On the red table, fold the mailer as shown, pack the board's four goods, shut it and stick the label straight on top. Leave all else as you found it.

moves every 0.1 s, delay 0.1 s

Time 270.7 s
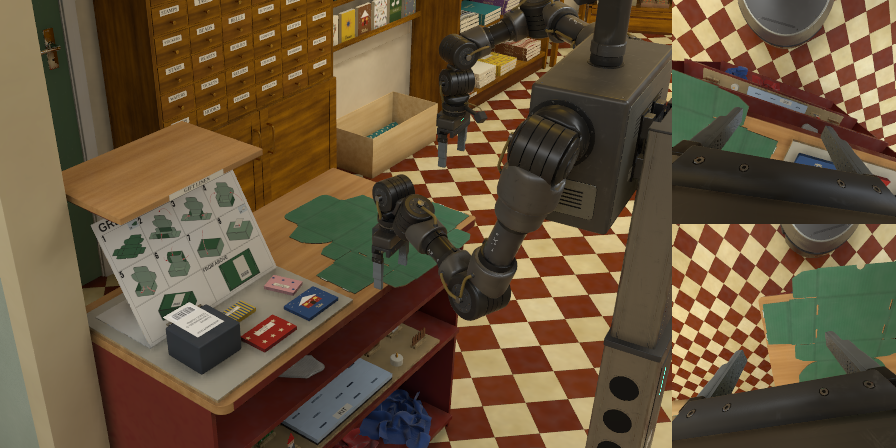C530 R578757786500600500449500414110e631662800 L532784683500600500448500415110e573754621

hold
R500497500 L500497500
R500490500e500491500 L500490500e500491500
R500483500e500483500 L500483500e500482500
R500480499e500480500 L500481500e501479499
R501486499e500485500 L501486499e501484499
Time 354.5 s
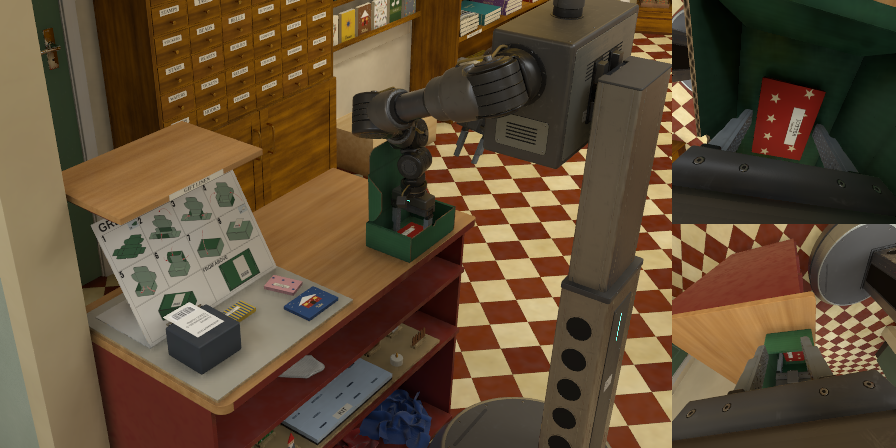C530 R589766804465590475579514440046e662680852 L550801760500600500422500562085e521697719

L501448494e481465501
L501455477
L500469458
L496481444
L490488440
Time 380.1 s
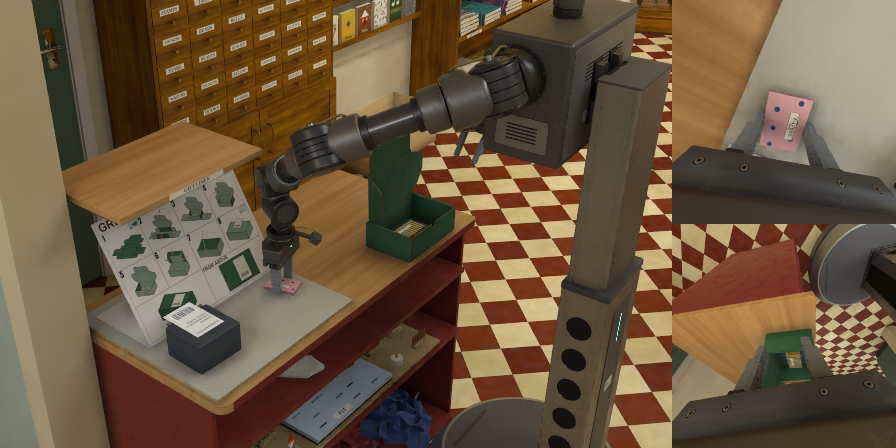C530 R589766804465590475579514440046e662679852 L467802698500600500463500407054e491691658

L500493500e497492500
L500481500
L507469502500505500500
L519463505500513500500
L530467508500521500500
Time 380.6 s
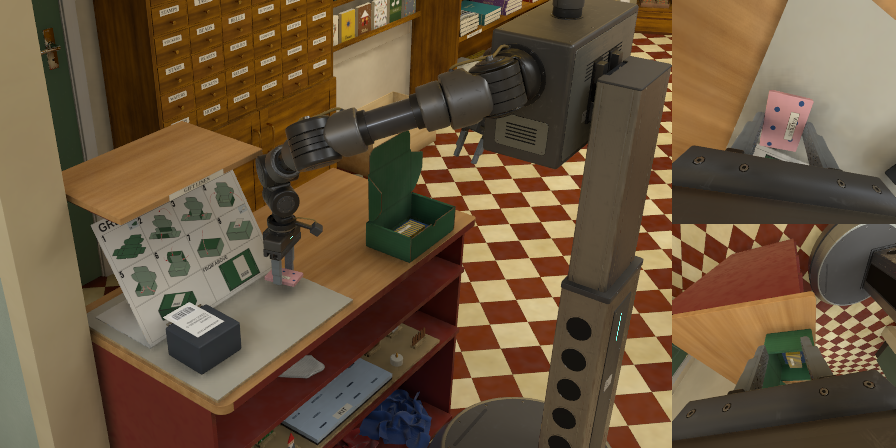C530 R589766804465590475579514440046e662679852 L469793698500600500459500409053e489686656

L538478510500527500500
L542489511500530499500e497489505
L543493512500531499500e498493510
L543493513500531499500
L543493512500531500500
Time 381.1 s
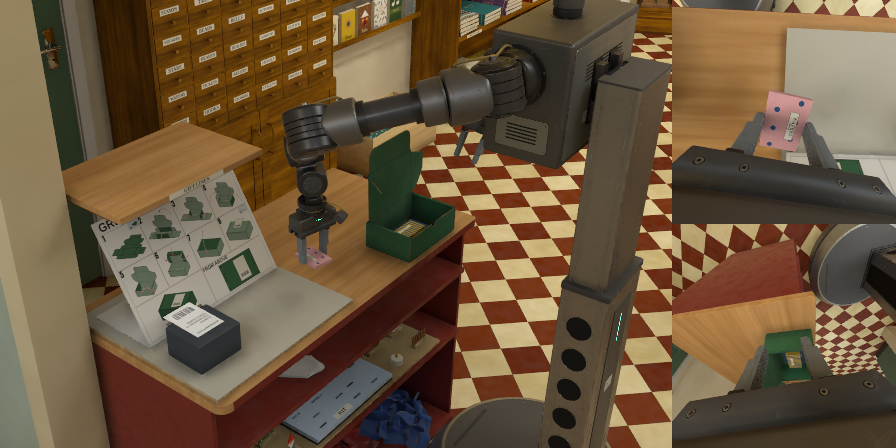C530 R589766804465590475579514440046e662679852 L488784704500600500421500438053e487679654

L543493512500531500500
L543494512499531500500
L543493512499531500500
L543493512500530500500e503498528
L543493512500530499500
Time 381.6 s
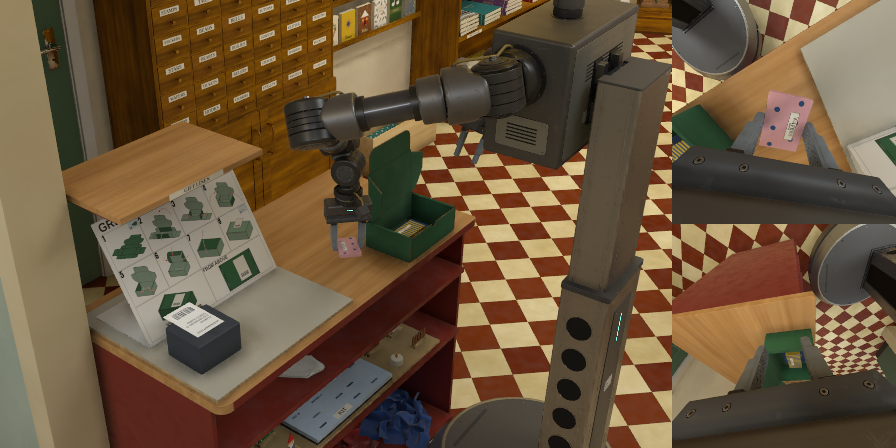C530 R589766804465590475579514440046e662679852 L509781710499600500401499487053e487679663

L543493512500530499500
L543493512500531500500
L543493512500531500500
L543494515500530500500
L544494520500528500500e518501549
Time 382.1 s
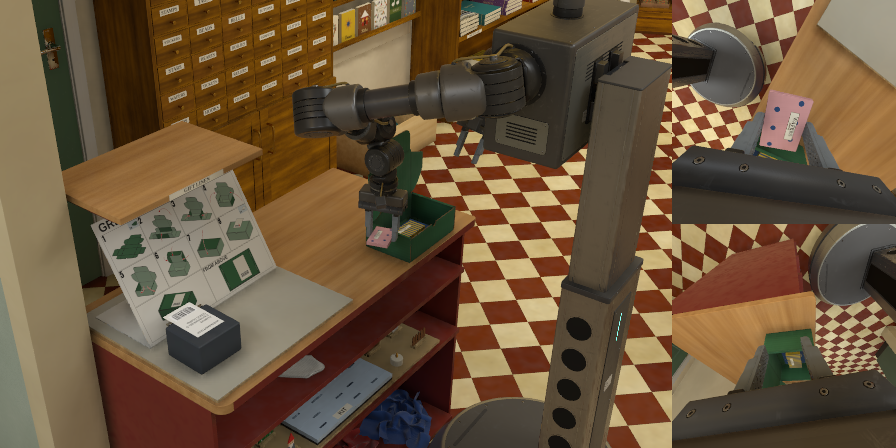C530 R589766804465590475579514440046e662679852 L530778717500600500408500539053e490679679

L541497529499522500500
L536499540499512500500
L530502548500504499500
L524503551
L517504553
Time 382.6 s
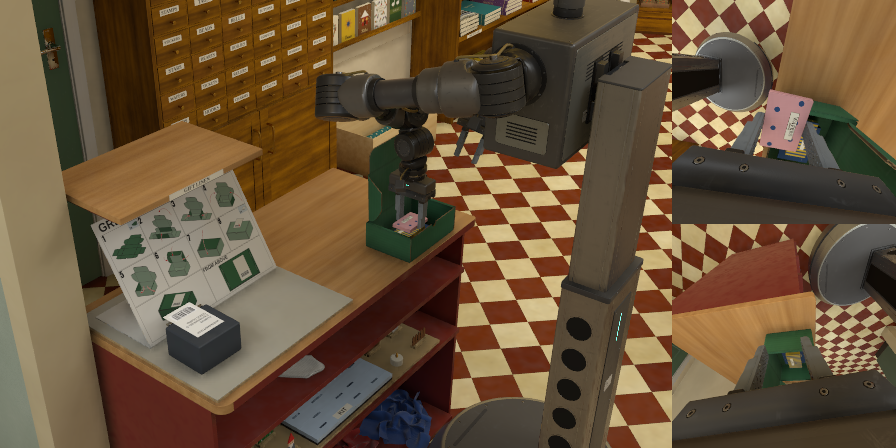C530 R590766804465590475579514440046e662679852 L548777735500600500421500562053e501681704

L509505553500500500500e528499535
L504505548
L501504538
L500502524
hold
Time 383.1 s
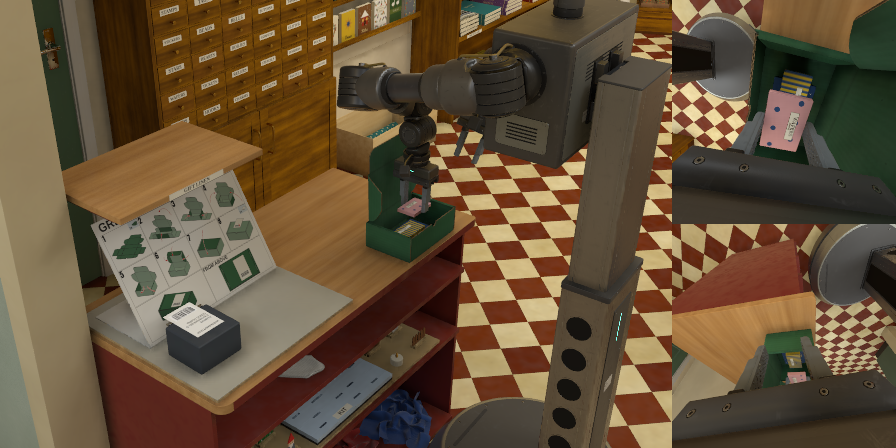C530 R590766804465590475579514440046e662679852 L552779758500600499421501562053e514681719

L499500502
hold
hold
L500509500
L499518501
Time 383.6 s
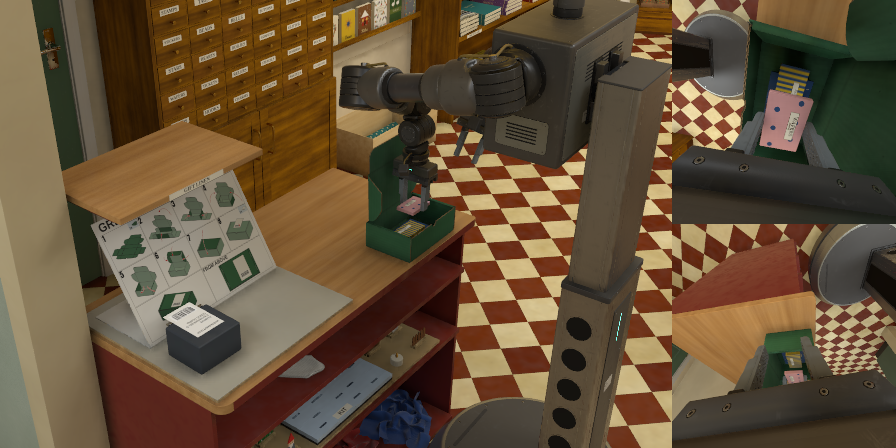C530 R589766804465590475579514440046e662679852 L551780760500600500421500562053e515682721

L499527501
L498530501
L499528500
L500520500
L500510500
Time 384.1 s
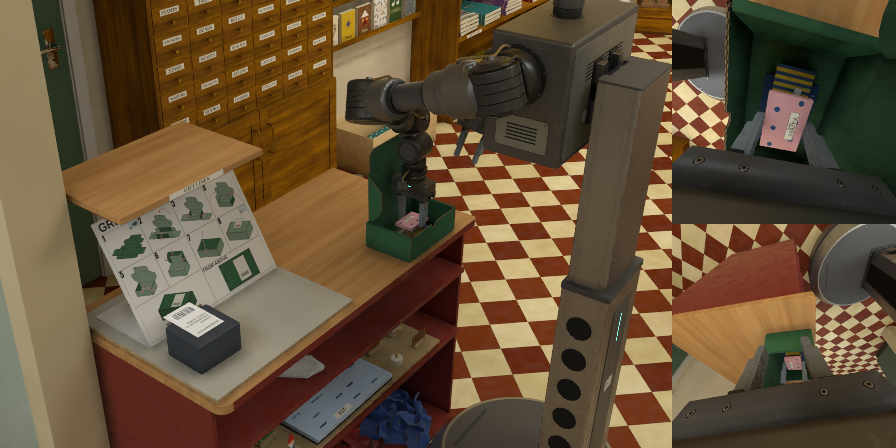C530 R589766804465590475579514440046e662679852 L551793760500600500421501562053e518690720

hold
hold
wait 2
R500500500500500500480 L500500500500500500512
hold
hold
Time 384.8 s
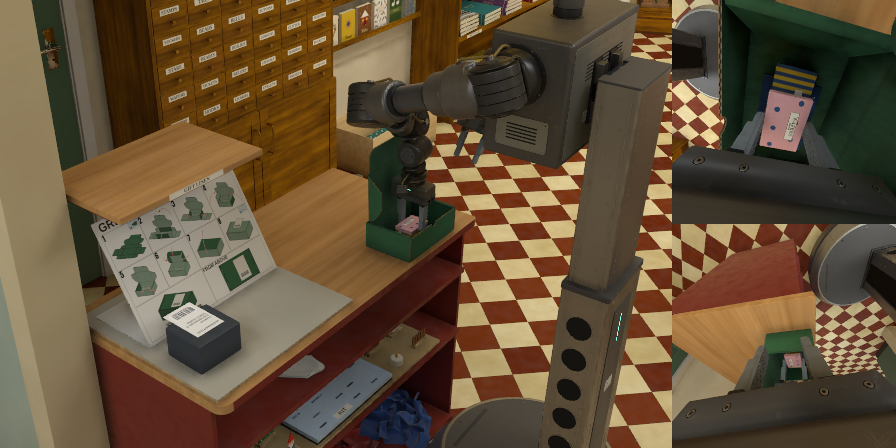C530 R589766804465590475579514440046e662679852 L551794760500600500421500562054e519692720

hold
hold
hold
R499499499 L500497500
R491492497494500504500 L500487500
R482483496487499508500 L500476497502500499500e488482498
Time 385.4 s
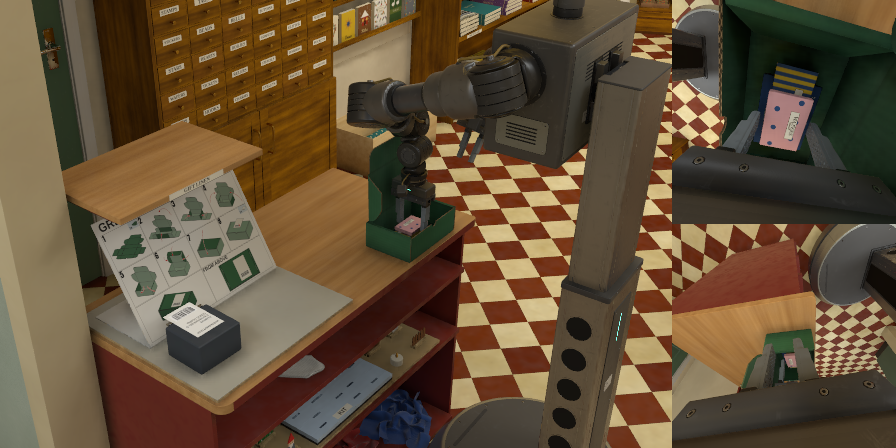C530 R589766804465590475579514440026e662679852 L551794760500600500421500562065e519692720

R473474495480498512500 L500473486508500494500e466483474
R466467494476498515500 L499477474515500488500
R463463493474498517500 L498486463520500483500
R461461492473498518500 L498493459523500480500
R462461493473498518500 L499497457524500479500
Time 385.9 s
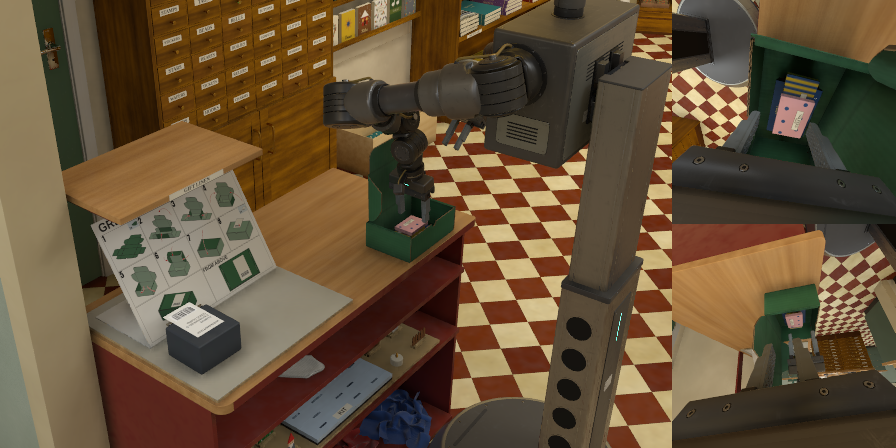C530 R576754801450569447578509438026e666679852 L551784752513598517422500562065e502687702

R466463495474498516500 L499497460523500481500
R473470497478499513500 L499497467520500485500
R481478498484499510500 L499498477515500489500
R490488499491500506500 L499499488508500494500
hold
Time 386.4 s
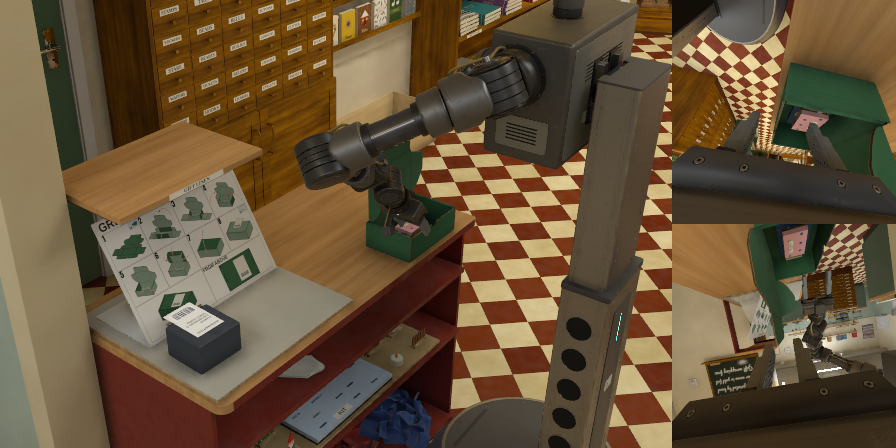C530 R561737798440530425579503438026e662687850 L551782734538579548422500562065e494697655

L500500500501500499500
Le499498501
R500500500
hold
hold
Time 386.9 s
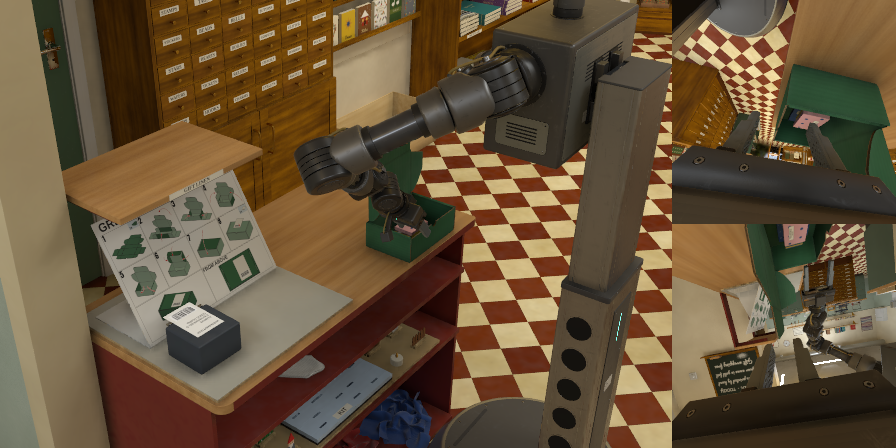C530 R560736799440526425579503438026e662688850 L551782734540576551422500562065e494697652

hold
R491503493499500499500 L504507505500499500460
R483506485e481508498 L508513509500499500460
R476508479498499498500e473510497 L510518511500499500460
R475508479498499498500 L509518511500500500465
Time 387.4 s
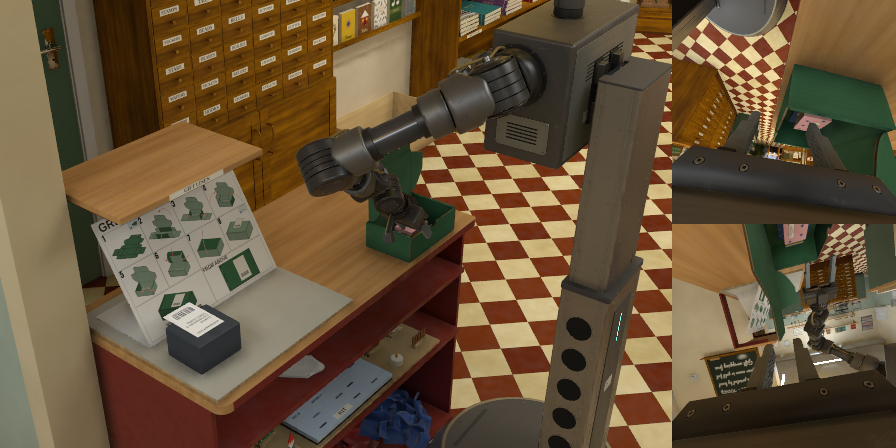C530 R557737796440526424579501438026e658689849 L552784735540576551421500561057e495699654

R477508480498499497500 L508517510
R481506483 L507514509
R489504490 L505508506
hold
R500500499
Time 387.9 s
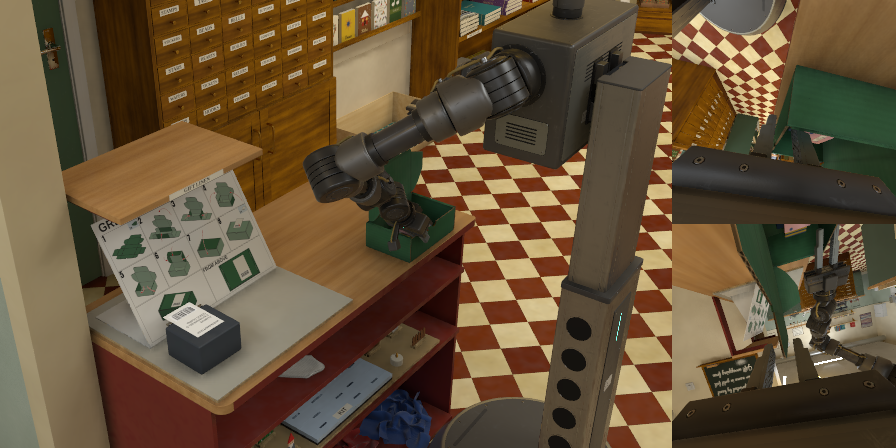C530 R547741787442526423579498439026e647694847 L556792740540576551421500561022e498706660

hold
hold
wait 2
R500500500499500499474 L500500500500500500478
hold
R500500500500500500500
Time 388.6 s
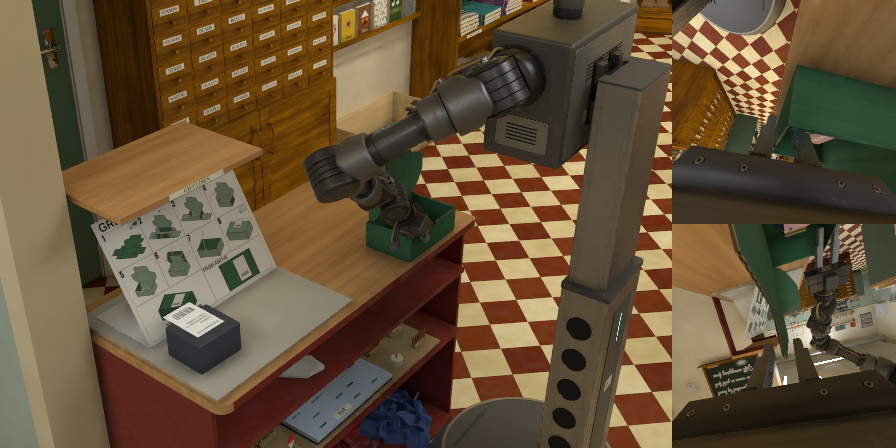C530 R547741787442526423579497439026e647694847 L556792740540576551421500561021e498706660

hold
hold
hold
R502500499503500504500
R505500496509500511500
